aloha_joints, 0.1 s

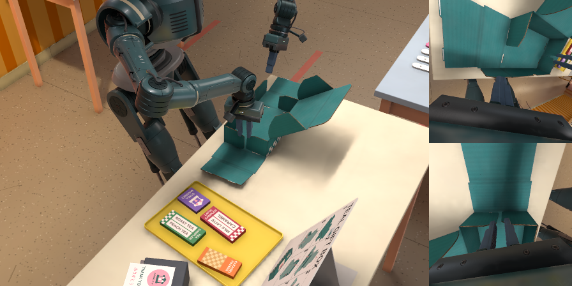R joints 85 38 -105 111 -99 72 -30, 400 -122 77, 0 6 -100, -97 -25 -2, 18. L joints 99 70 -123 130 95 -43 53, 324 174 111, 3 -51 -86, 3 -86 51, 0. Torso joints 377. Base. Camera 1030 -1201 1179, -42 61 -68, 84 55 -3
[1.724, 1.229, -2.146, 2.274, 1.651, -0.749, 0.920, 0.00, 1.490, 0.672, -1.831, 1.938, -1.734, 1.252, -0.526, 0.16, 0.377, 0.000, 0.000, 0.000]

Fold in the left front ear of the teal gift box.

[1.660, 1.349, -2.158, 2.310, 1.756, -0.722, 0.759, 0.00, 1.476, 0.667, -1.840, 1.924, -1.744, 1.241, -0.529, 0.18, 0.376, 0.000, 0.000, 0.000]
